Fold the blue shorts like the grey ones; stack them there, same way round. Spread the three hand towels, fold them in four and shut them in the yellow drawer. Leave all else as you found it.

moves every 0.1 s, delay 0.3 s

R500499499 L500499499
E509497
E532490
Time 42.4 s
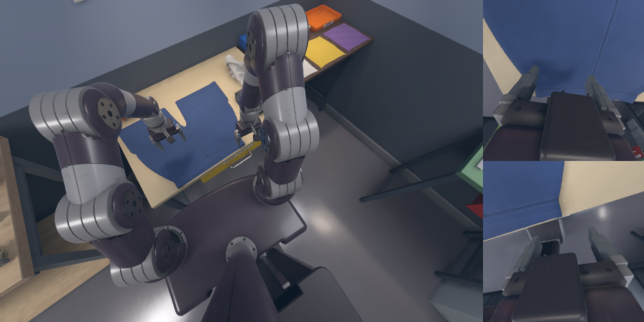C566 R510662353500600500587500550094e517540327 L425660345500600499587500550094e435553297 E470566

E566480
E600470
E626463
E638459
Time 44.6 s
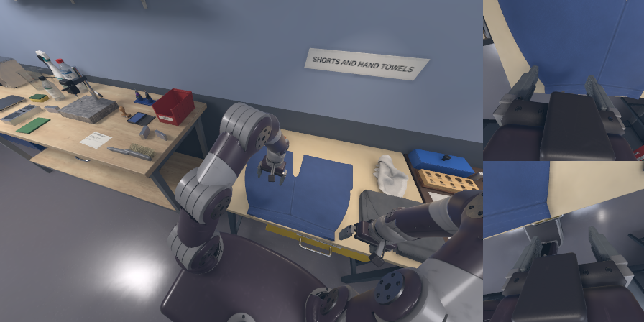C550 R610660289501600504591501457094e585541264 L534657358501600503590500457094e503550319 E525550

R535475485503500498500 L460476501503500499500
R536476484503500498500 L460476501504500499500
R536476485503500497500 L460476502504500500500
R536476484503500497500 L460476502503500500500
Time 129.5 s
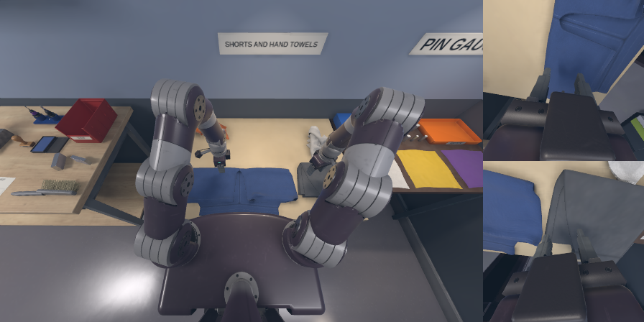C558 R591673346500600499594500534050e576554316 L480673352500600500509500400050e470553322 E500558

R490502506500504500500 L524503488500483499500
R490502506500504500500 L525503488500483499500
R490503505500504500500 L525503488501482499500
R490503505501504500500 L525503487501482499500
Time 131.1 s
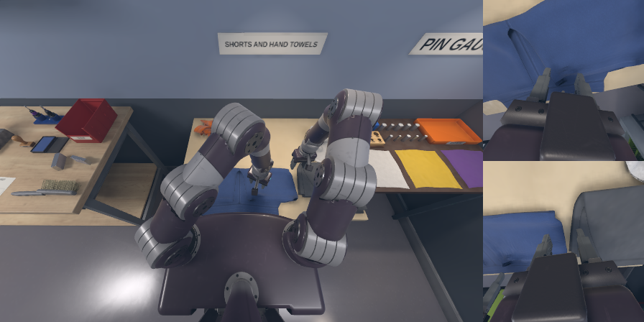C558 R575680357500600500600500508050e566561325 L523680333501600507590503456050e501559309 E500558

R486512503501503500500 L530512490502483498500
R485520503 L531520491502485498500
R486526503 L531526491502487497500
R488525501500500500500 L526526493502489498500
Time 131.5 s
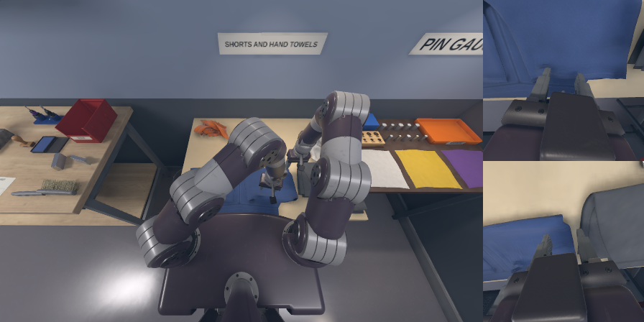C558 R570685359500600500600500501050e563564328 L535685328499599511598503480050e509564304 E500558

R490520501 L520520495501492498500
R493511499 L511511496
R497503499 L503504498
hold
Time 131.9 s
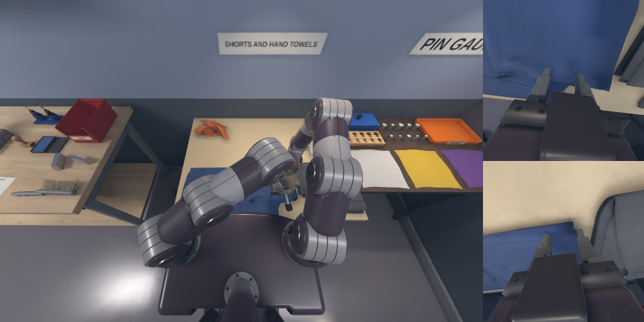C558 R564695360500600500600500500050e560572333 L547695325499599513600501498050e518575301 E500558

hold
hold
R499501499 L499501499
R499504499 L499504499
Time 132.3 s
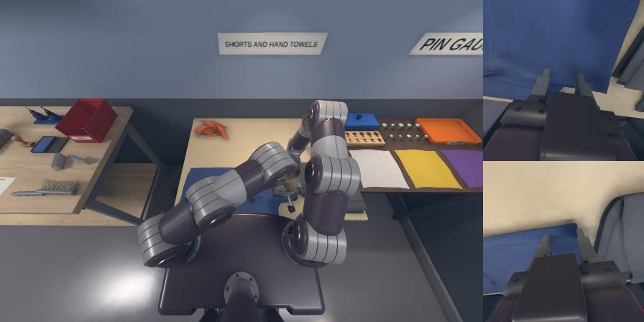C558 R563697360500600500600500500050e559574334 L549697324500599513600500500050e520579301 E500558

R499505499 L499505499
R499505499 L499505500
R499505499 L499505500
R499505499 L499505499
R500505500 L499505499
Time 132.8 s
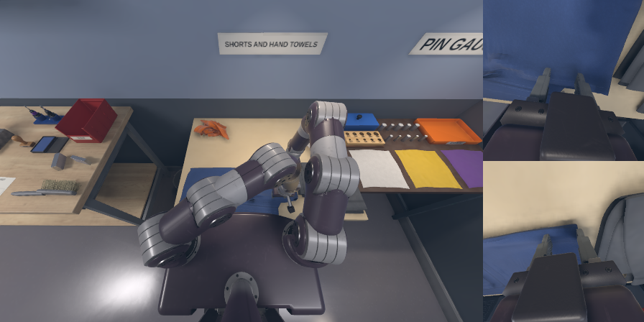C558 R563698360500600500600500500050e559576335 L549699324500599513600500500050e520580301 E500558

R500505500 L499505499
R499504499 L499504499
R499499499 L499499499
hold
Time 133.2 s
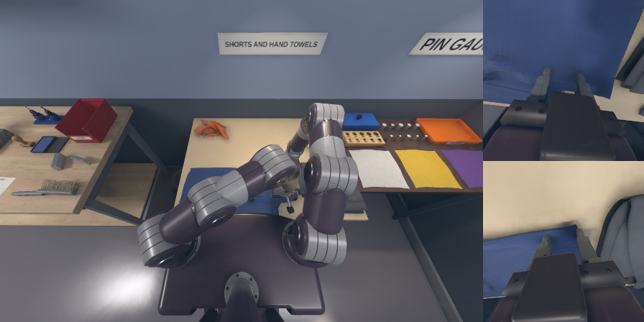C558 R563701360500600500600500500050e559578336 L549701324500599513600500500050e521582301 E500558

hold
hold
hold
hold
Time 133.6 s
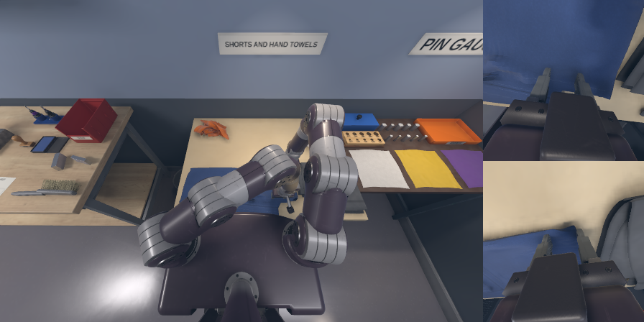C558 R563701360500600500600500500050e559578336 L549701324500599513600500500050e521582301 E500558

hold
R499500498
R499501498 L499501499
hold
R500501499500500500490 L499501499501500500490
R500501499500500500490 L499502499501499500490
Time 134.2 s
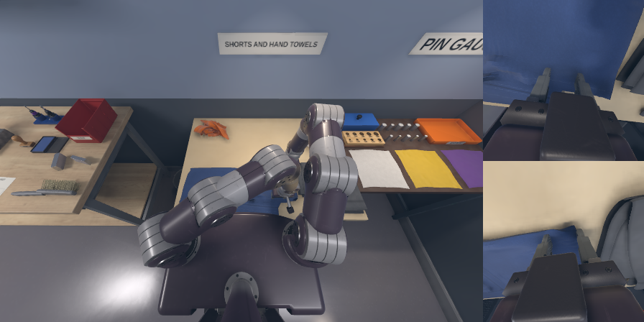C558 R563701360500600500600500500050e559578336 L549701324500599513600500500050e521582301 E500558

R499501499 L500501499500499499503
hold
R500501499500500500493 L499502499500500500490
R500502499 L499501499500500500490
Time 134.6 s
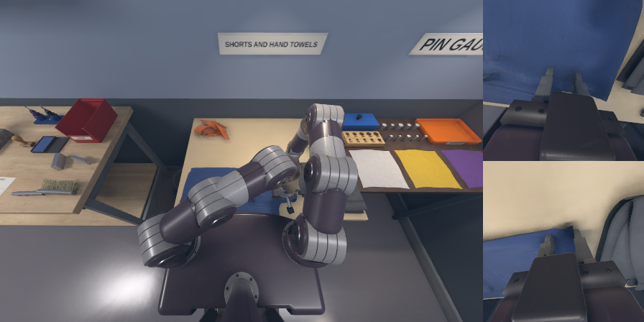C558 R564702360500600500600500500040e560578336 L550701325499599514600501501041e521582301 E500558

L499501499500500500490
R500501499 L499502500
hold
hold
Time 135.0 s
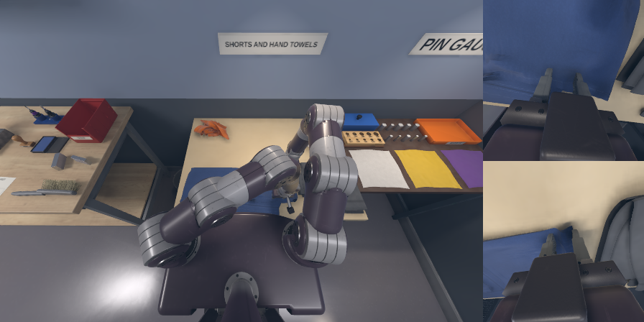C558 R563702360499600500600501500034e560579336 L550701325500599514600500500043e521583301 E500558

R500502499500500499491 L500501499500500499492
R500502499500500499490
hold
R500501499500500500503
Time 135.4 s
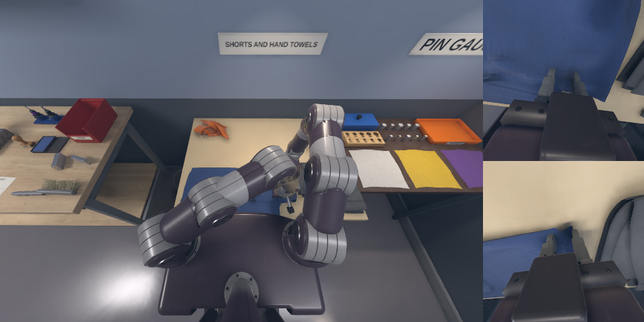C558 R564702360499600500600501500033e560579336 L550701325499599514600501500026e521583301 E500558

R500501499500500500494 L500502500500500500492
R500502499500500500490
hold
L499501499
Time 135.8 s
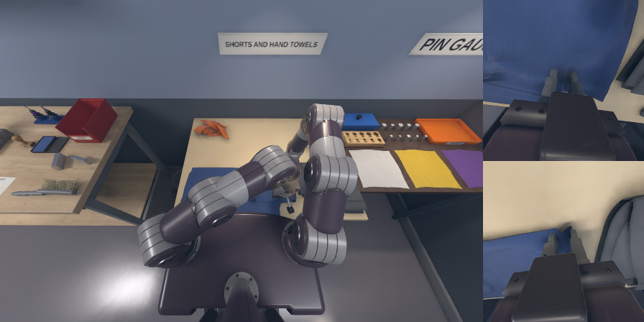C558 R564702360500600500600500500028e560579336 L550701325500599514600500500018e521583301 E500558

R499501499500500499490 L499501499501500499493
R499501499500500499490
R500503499500500500494 L500502500500500500494
R500502499500500500494 L500502500500500500494
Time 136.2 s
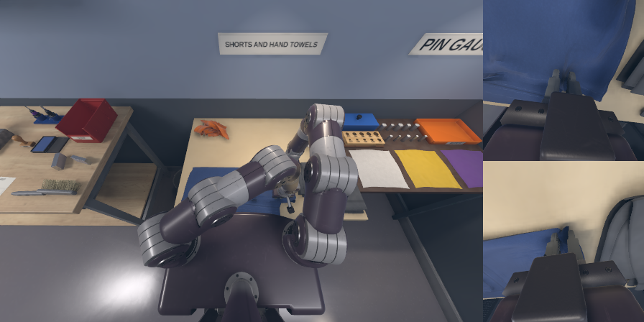C558 R564701360500600500600500500012e560579336 L550701325499599513600501500012e521583302 E500558

R499502499500500500495 L499501500
R499502499499500500495
R500502499499500500495
hold
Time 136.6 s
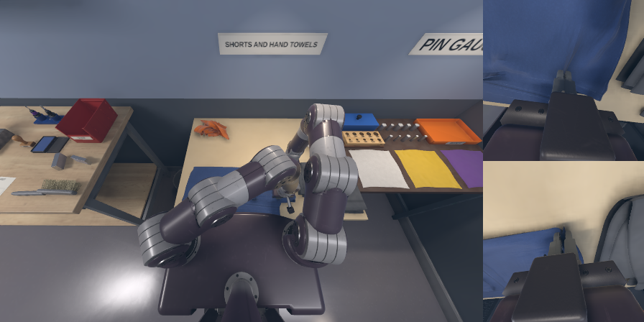C558 R564701360500600501600500500010e560578336 L550701325500599514600500500003e521583302 E500558

hold
R500501499
L499502499
hold
R500502500
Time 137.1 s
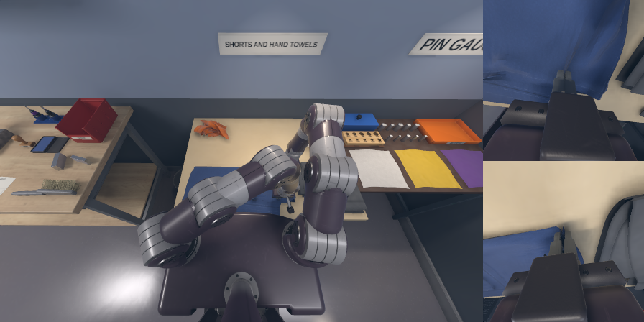C558 R564701360499600500600501500008e560578336 L550701325500599514600500500003e521583301 E500558

hold
hold
L499501500
hold
L499502500
hold
R500501499
hold
hold
R499502500
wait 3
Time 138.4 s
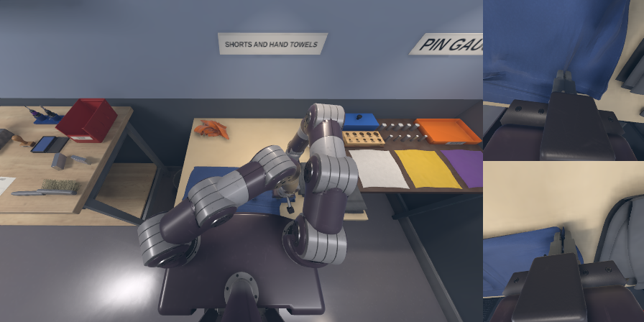C558 R564701360499600500600501500008e560578336 L550701325500599514600500500003e521583301 E500558

L499501499
hold
R500501499 L499502500
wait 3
R500502500
hold
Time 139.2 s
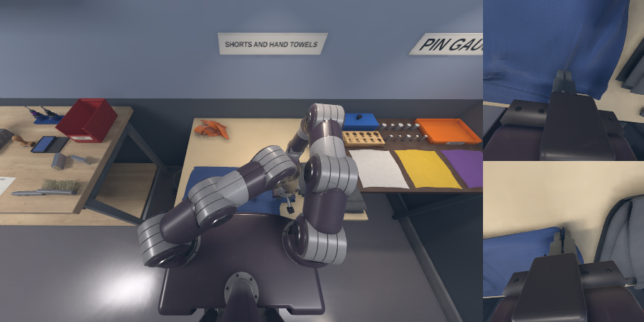C558 R564701360500600500600500500008e560578336 L550701325500599514600500500003e521583301 E500558

hold
hold
hold
L499501499
hold
L499502500
R500501499
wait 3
R500502499
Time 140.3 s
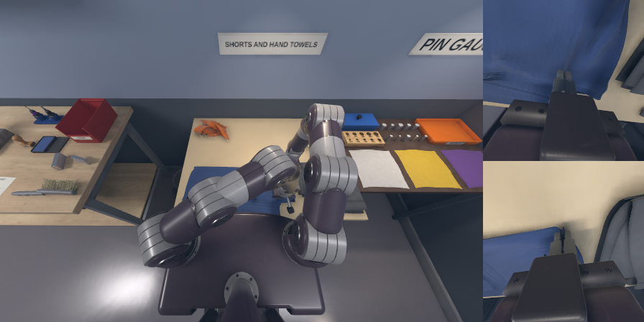C558 R564701360500600500600501500008e560578336 L550701325500599514600500500003e521583302 E500558

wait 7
L499501499
hold
hold
hold
L499500500500500500537
L499499500
hold
hold
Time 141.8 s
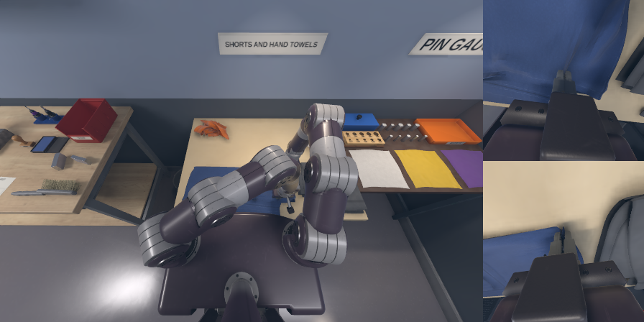C558 R564701360499600500600501500008e560578336 L550701325500599514600500500003e521582301 E500558

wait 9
L499494499
L500489499501500500500
L502486499502500500500
L503487498502500500500
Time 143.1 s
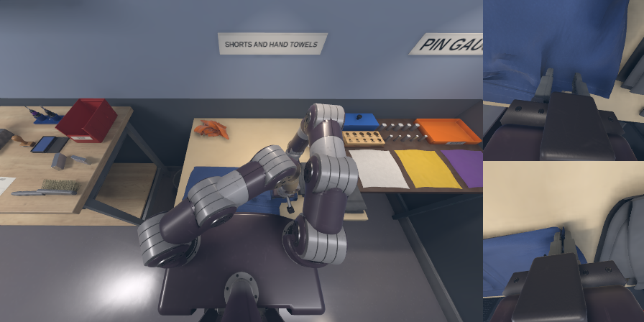C558 R564701360499600500600501500008e560578336 L550701325500599514600500500040e521582301 E500558

hold
R499502499 L505494499
R499499499500500500500 L499500500500500500500
hold
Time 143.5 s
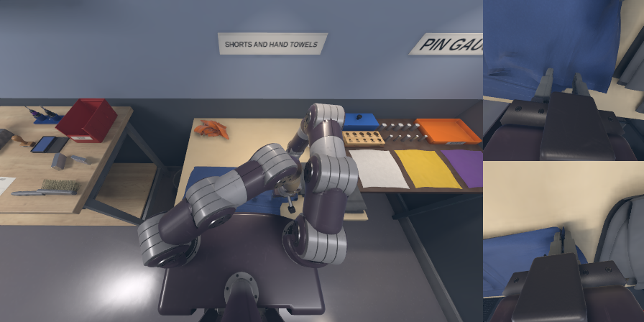C558 R564701360499600500600501500008e560578336 L549697324499599515600501501040e520579300 E500558

R499499499 L499500499500500500500
hold
hold
hold
R500500499500500503500 L494496499500500500497
